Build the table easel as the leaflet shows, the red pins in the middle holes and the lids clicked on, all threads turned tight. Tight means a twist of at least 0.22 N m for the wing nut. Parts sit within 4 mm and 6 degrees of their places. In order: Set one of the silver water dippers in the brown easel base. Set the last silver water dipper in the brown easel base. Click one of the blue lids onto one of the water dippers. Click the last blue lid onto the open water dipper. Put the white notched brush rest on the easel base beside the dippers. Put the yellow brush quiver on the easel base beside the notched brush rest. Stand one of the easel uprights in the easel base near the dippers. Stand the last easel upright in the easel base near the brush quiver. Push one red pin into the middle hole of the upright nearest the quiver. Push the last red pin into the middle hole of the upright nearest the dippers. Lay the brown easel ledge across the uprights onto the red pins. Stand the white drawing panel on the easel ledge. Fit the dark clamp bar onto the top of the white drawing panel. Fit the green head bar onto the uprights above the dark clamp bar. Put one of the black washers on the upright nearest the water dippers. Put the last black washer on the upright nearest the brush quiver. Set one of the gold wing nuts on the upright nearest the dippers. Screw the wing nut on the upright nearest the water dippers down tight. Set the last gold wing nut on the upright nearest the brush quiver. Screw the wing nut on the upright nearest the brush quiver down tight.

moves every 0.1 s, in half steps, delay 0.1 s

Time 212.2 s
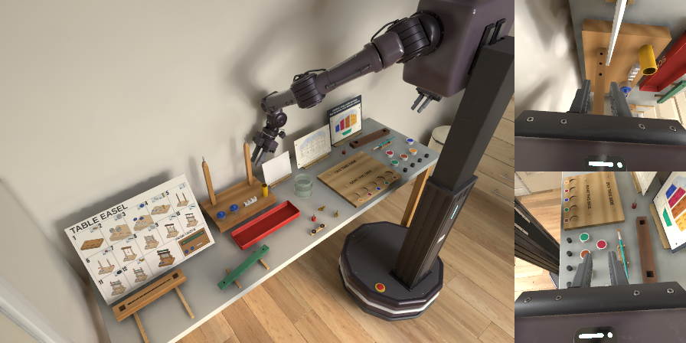C541 R665710582440569460447503585023e748598595 L482724517453581466558500418028e532622481

R412540486510506484500
R412540486510506484500
R411538488510508484500
R411538488510508484500
R413540487509508486500
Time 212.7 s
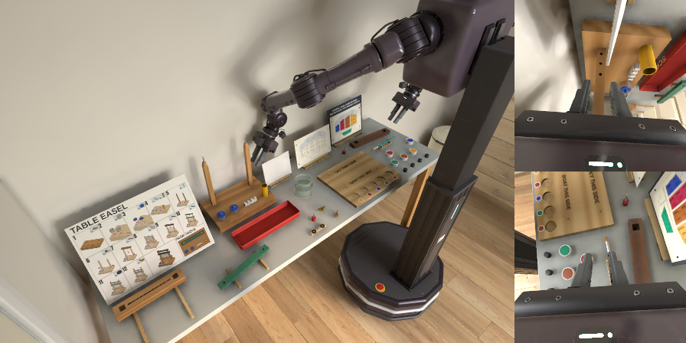C541 R642720579448579468452503588023e739615598 L482724517453581466558500418028e532622481

R413540487509508486500
R413540487510506484500
R412538486510506484500
R411538488509508486500
R413538489509508486500
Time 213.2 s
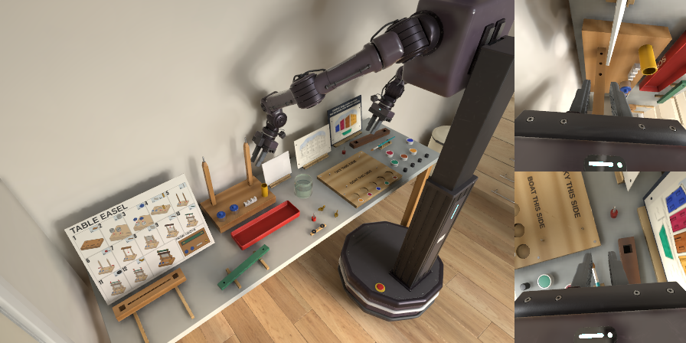C541 R614733576459589480459502591023e711639599 L482724517453581466558500418028e532621481

R415538488509508486500
R419534489509508486500
R442524491508506490500
R466514495504502495500
R489506496
